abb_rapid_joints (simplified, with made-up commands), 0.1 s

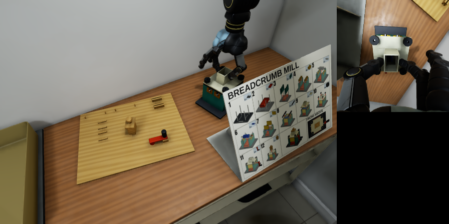R joints 17 39 4 105 -1 34 -28, 710 -150 166, 5 2 -100, 96 27 5, 37, tips 0 -36 175, 30 95 177, 0 25 178, -30 95 176. Torso joints 628. Base. Camera 220 311 653, 62 -25 -74, -45 -89 -8
MoveAbsJ [16.8,39.1,4.1,104.7,-1.4,34.1,-28.1], v10, fine, tool0;
g_MoveTo 37.4;
Set_thumb [0.0,-35.7,175.1];
Set_index [30.3,94.9,176.5];
Set_middle [0.0,25.1,177.7];
Set_ring [-30.3,94.6,176.4];
Set_torso [627.7];
Set_base [0.0,0.0,0.0];

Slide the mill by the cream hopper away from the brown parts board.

g_MoveTo 44.1;
Set_thumb [0.0,-39.2,175.4];
Set_index [30.3,95.6,175.9];
Set_middle [0.0,28.5,178.0];
Set_ring [-30.3,95.2,176.1];
